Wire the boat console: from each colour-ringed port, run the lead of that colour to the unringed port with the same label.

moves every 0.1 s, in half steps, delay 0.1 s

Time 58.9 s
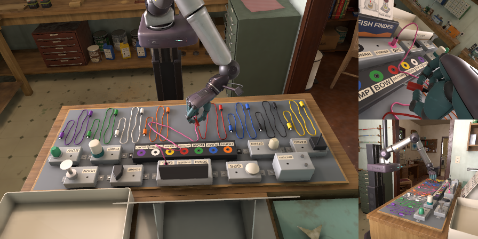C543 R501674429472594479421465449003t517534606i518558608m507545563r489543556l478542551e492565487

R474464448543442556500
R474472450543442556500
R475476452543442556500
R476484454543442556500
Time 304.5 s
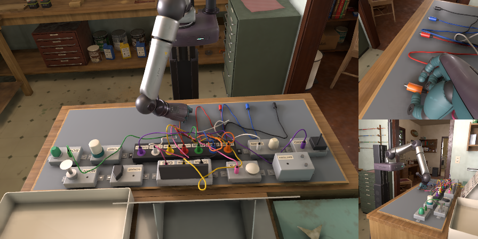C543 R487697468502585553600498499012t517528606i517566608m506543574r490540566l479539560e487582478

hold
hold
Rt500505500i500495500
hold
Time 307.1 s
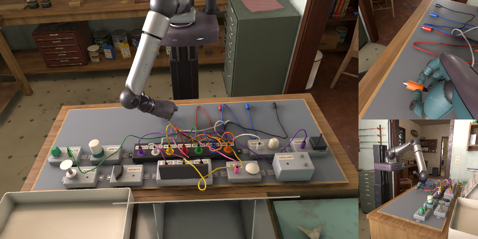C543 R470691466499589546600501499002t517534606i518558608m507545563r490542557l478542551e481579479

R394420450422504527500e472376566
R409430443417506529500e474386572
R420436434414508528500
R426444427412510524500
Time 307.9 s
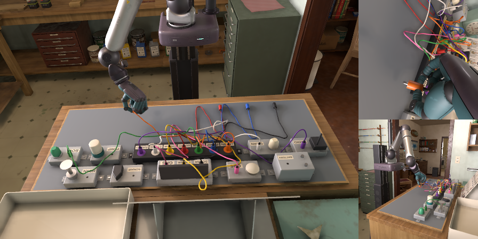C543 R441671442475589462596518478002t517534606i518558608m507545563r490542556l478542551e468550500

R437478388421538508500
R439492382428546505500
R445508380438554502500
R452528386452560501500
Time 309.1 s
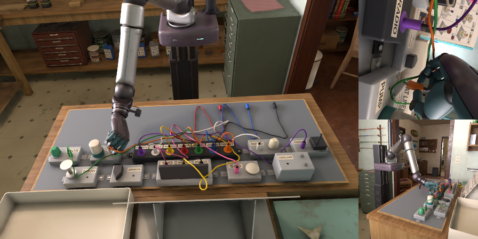C543 R422680404436554446563498423002t517534606i518558608m507545563r490542556l478542551e456572490

hold
R502496499
R496476486497504499500
R487454469496510500500
R458444437494524501500
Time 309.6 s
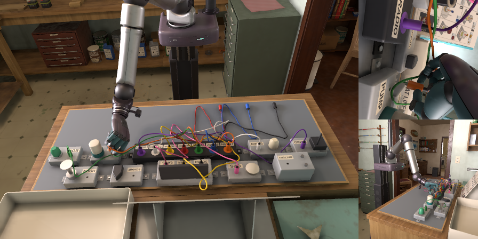C543 R422680403435554446563498423002t517534606i519558608m507545563r490542556l478542551e456573489

R430452412494534501500
R408486402496532500500
R404522406499522498500
R419548432501510497500
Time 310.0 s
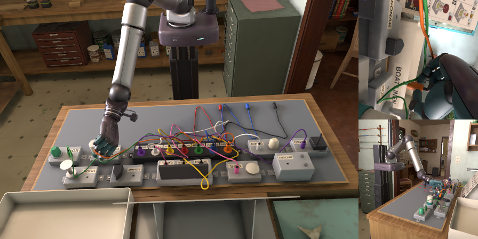C543 R413673392428552454551495414002t517534606i519558608m507545563r490542556l478542551e460575487

R440556460504502498500
R466542486
hold
R496508502
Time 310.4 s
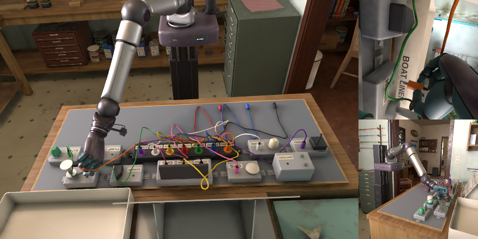C543 R402681383427554458548496412002t517534606i519558608m507545563r490542556l478542551e454590485

hold
hold
hold
R496504502t502517491i503483490r500501500
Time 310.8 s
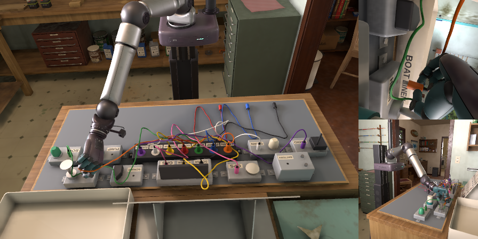C543 R402682383427554457548496413002t517534606i519558608m507545563r490542556l478542551e453591485

R494510502497500499500t502518490
R494514502i503482489
R496512502i503482489
R498510501
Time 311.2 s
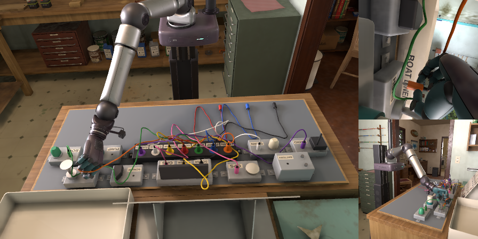C543 R401684383427554457548495413002t517534606i519557608m507545563r490543556l478542551e452592485

R501508502
R503506503
R504504505
R508504508
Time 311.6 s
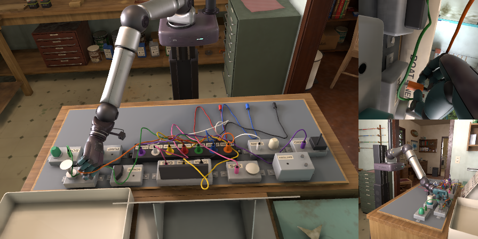C543 R401685383427553456549495413002t516534606i518557608m507545563r490543556l478542551e452594485

R508504509
R511504511
R508504509
hold
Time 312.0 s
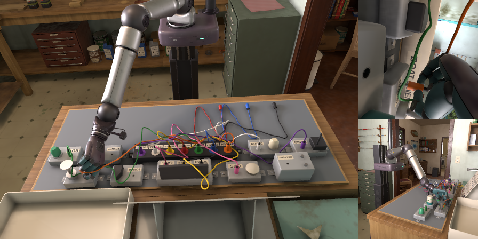C543 R402685383427553456549495413002t516534606i518557608m507545563r490543556l478542551e453593485

R505504507
hold
hold
hold
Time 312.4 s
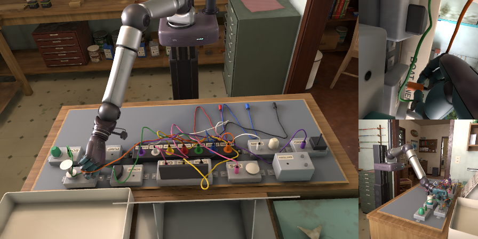C543 R402685384427553456549495413002t516534606i518557608m507545563r490543556l478542551e453593484

R502506506t505523486i505478485
R501508506t505524485i505477484
R499510507t505524484
R499514507i505477483
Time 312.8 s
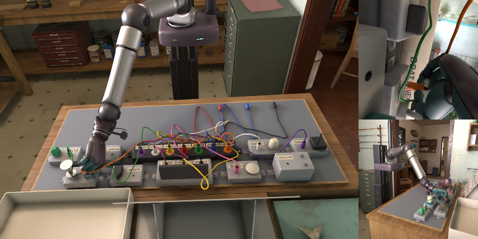C543 R402685384427553456549495413001t515535606i518558608m507545563r490543556l478542551e453593484

R499518507
R499522509
R499524509
R500528511
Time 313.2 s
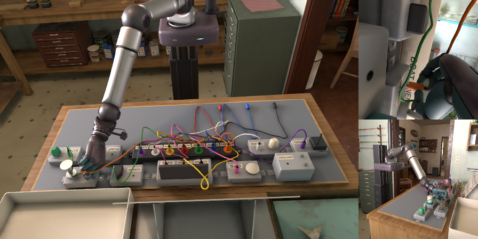C543 R402686383427552456549494413001t515535606i519558608m507545563r490543556l478542551e453594484

R501532513
R500528511
R501524513
R501526513
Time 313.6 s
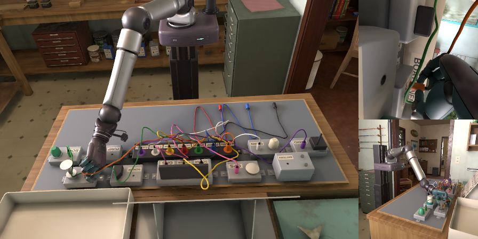C543 R402688384427553456549494413001t514536606i518558608m507545563r490543556l478542551e453596484

R501528513
hold
hold
R499520509
R501514506
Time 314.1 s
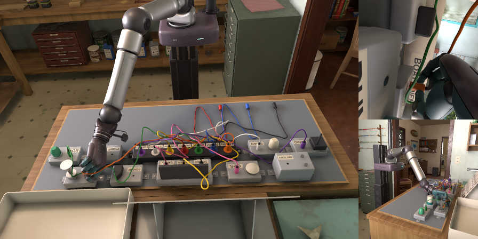C543 R402688384427552455549493413001t513536606i518558608m507545563r490543556l478542551e453596484

R500506504
R499500503
R499498503
R499500503
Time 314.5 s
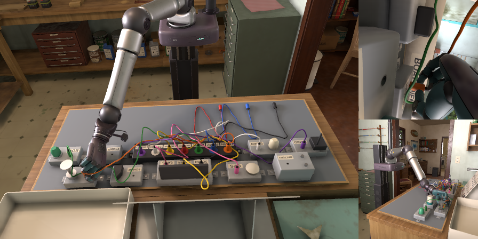C543 R402688384427553456549494413001t514535606i519558608m507545563r490543556l478542551e453596484

hold
hold
R501498502500500500500
hold
hold
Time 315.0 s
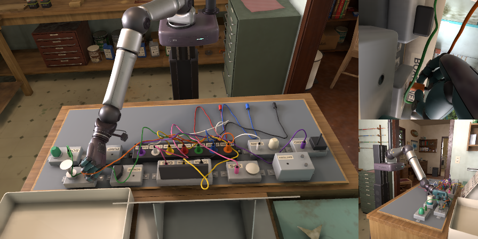C543 R402688383428553456549494413001t515535606i519558608m507545563r490543556l478542551e453595484

hold
Rt506522486i505478484
Rt505514492i503486491m500500504r500498502l501499502
Rt503501498i500499497m500500507r500499504l501499503
Rt503494501i499506499m500499511r500498508l500498505
Rt503493502i499507500r500499506l500499503
Ri499506500r500499505
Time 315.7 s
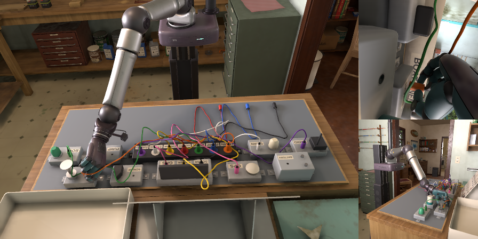C543 R402688384428553456549495413003t516534606i518561608m507544570r490541560l479540554e453595484

Rt500498500i499503500m499501503r500500505l500500502
R500496500t500501499i500499500m499501503r499500505
R506490504502500499500t499492500i499508500r499501505
R523476514503500497500t498485502i498515502l500500502
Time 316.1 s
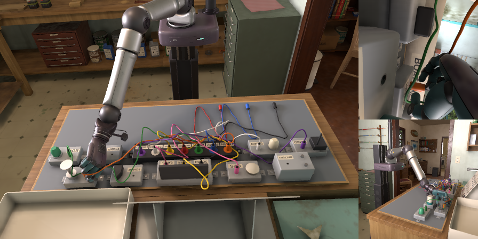C543 R402688384428553456549495413011t518528607i517566608m506544575r490539566l478540557e453595484

R548458527508500488500i498513502
R581436542515500474500i499507502m500500499
R605420553523500462500l501499501
R622414561529502455500t499499500r500500499
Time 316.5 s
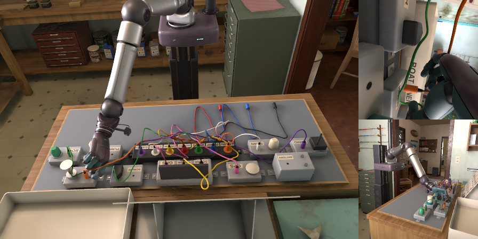C543 R408683387431559458548495413033t516514609i515579610m506544576r489540569l478540559e455586485

R630418566531504456500m501500499r501500498
R639424567533508464500
R646434568534510473500r500500498
R652442570534514483500i500501500
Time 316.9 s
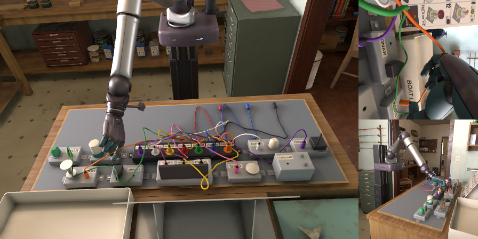C543 R428672397446578470545497411033t515513609i515580610m506544575r490540568l479539560e456565494

R654448571534516492500r500500499
R657454572531516502500
R657458572531516506500i499503500
R655462573529514507500i499502500
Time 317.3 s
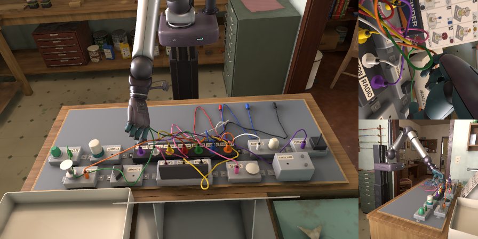C543 R451664408450586489539511408033t515513609i515579610m507544575r490540567l479539560e478550496

R651468573528512505500t502509497i502491497
R651474573529510501500t502513497i502487497
R651480573529508496500t502511498
R650484571529504492500t501507499i501494499
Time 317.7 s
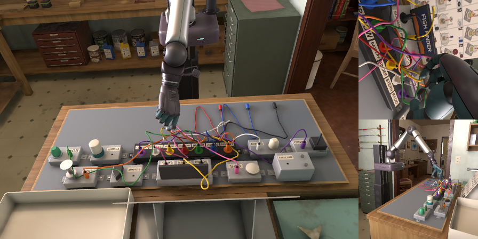C543 R476659420447585506532526409023t516521607i517573608m507544575r490540567l479539560e505544502

R649488574529502487500t500498500i500499499
R648492572528496484500t500502498i501493497m500500498r500500498l500501498
R648496572528494479500t500500501i500498500m499500500r500500499l500500499
R648500572527490476500t500503500i500499501
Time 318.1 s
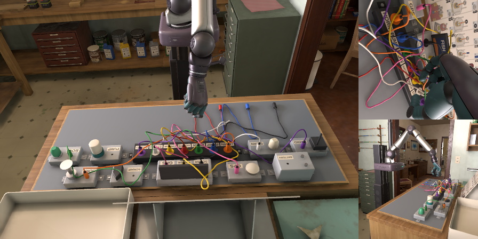C543 R500657431452585520533538414016t517525606i517567606m507544574r490540566l479539559e513541508

R648504572527486471500t501506498i501495499m500500499r500500499
R648508572525482468500t500501500i500501501m501500500r500500501l500500501
R645512571526478463500m500500501
R645516571527474460500m500500501
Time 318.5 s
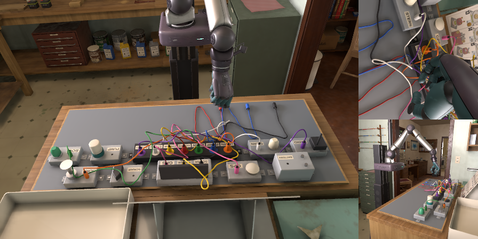C543 R525658443462588529544545422008t518530605i518563606m506544573r490540565l479539559e513539510

R644522569525470457500
R644528569526466454500
R644536567525462450500
R641544566524458449500
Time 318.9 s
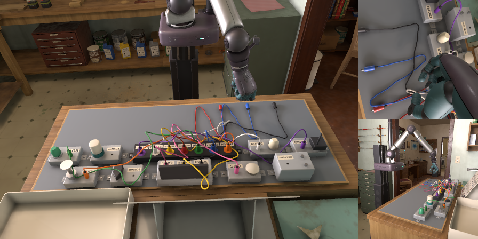C543 R549661454476590537565543437012t517528606i518566608m506544574r490540566l478539560e510542506

R638554565523454447500e470596409
R632566561524450444500e475624400
R622582557522448445500
R605600549519450448500
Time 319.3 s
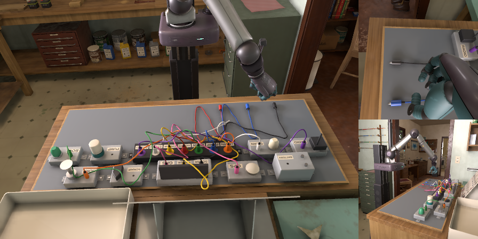C543 R572669464491589545588529462012t517528606i518566608m506544574r490540566l478539560e505555493

R581608537516458456500
R550602525509472470500
R523582514
R508550508
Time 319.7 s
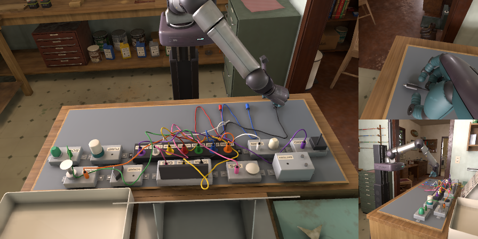C543 R587685471500585553599508487012t517528606i518566608m506544574r490540566l478539560e505580479

R502524504
hold
hold
hold
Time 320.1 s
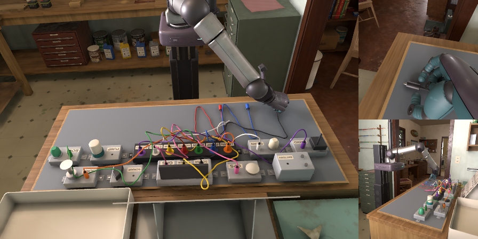C543 R589692472501585553599506489012t517528606i518566608m506544574r490540566l478539560e505587478

R507506506501496493500
R515514511503492486500
R516524513503492486500
R510530509502494488500
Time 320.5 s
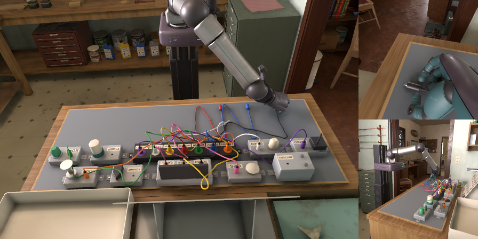C543 R590692472502584554600503491012t517528606i518566608m506544574r490540566l478539560e505589477

R505530507
R502526504
R499518503
hold
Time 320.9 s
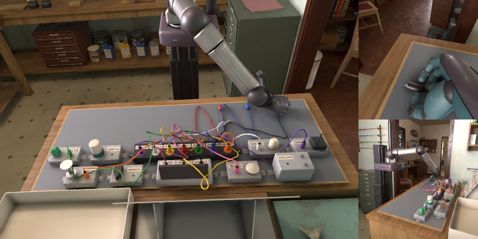C543 R592697473505584555600498494012t517528606i518566608m506544574r490540566l478539560e505596476

hold
Rt500505500i500495500
hold
Ri500495500
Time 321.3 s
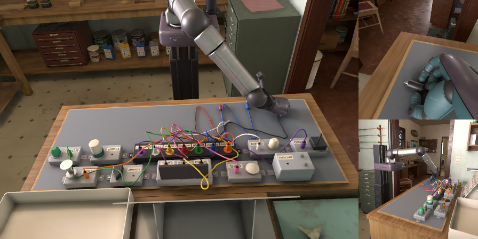C543 R592699473505584554600498494011t517529606i518565608m506544574r490540566l478539560e505597476

Ri500495500
Rt500501500i501495500
Rt500499500i500499500
Rt501504498i501494497m500500499r500500499l500500499
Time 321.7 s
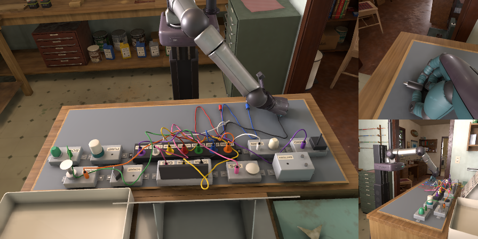C543 R592699473505584554600498494004t517532607i518560609m506544574r490540566l478539560e505597476

Rt501510495i502489494m500500497r500500497l501500497
Rt501511494i502488493
R499498503t501507497i502492496m500500497r500500497l501501497
Rt500505498i501494497m500500497r500500497l501501497
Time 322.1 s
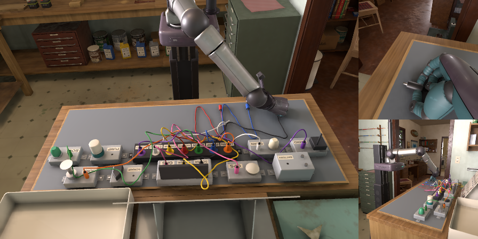C543 R592699473505584554600498494002t518533606i518558608m507544572r490540564l479539557e505597476

Rm500500497
Rm500500497r500500497l500500498
Rm500500497r500500497l500500498
hold
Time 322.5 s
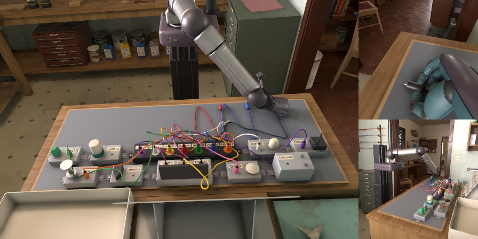C543 R592699473505584555600498494003t517533606i518558608m507544568r491540560l479540554e505597476

Rm500500497r500501497l500501498
hold
R496484500t501507496i502492496m500501498r499501498
R490456498t501508496i502491496m500501498r499501499l500501499
R474424485491502499500
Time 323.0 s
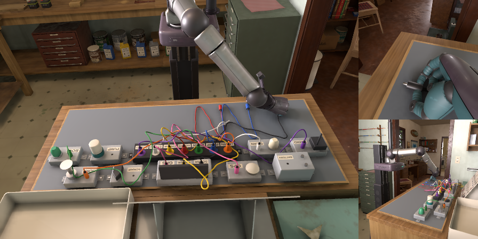C543 R592698473505584555600498494003t518534606i519558608m507544564r490541557l479541552e505597476

R447398466478506500500r500501499
R419390447463510500500
R395396432453514502500t501509496i501490495r500501499
R381408425449518502500t501511495i501488493
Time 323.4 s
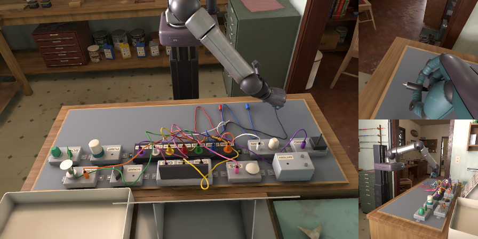C543 R583683467507590544599497490003t518534606i519558608m507545563r490542556l478542551e498583478

R372420418447520503500t502512494i502487492
R368430415449522502500t502514492i503486491
R366438414451524503500t502516491i503484490
R365444412454524504500t502518490i504483489
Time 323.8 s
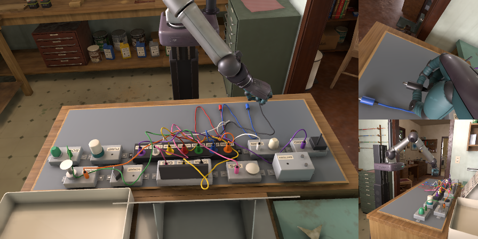C543 R564671453509598515598494480002t518534606i519557608m507545563r490543556l478542551e481565486

R363450413456526504500t502516492i503484490
R362454411458526505500t502514493i502486492
R360460412460528504500t501510495i502490494m500501499r500501499
R360464410461530506500t501507497i502492496
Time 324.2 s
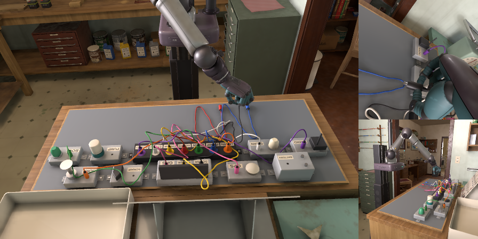C543 R542663437507599490594490468002t518534606i519557608m507545563r490543556l478542551e466557494

R360468410463530505500
R360472410466532506500
R360474410468532507500
R357478409469534509500
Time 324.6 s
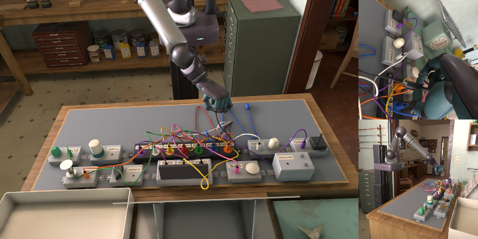C543 R520658422501595470588485455003t518534606i520558608m507546562r490543555l478542551e452557501

R358482411470534511500
R358488411472536512500
R358492411475538513500
R356498411478540516500t501510495i501489494m500499501r500500501
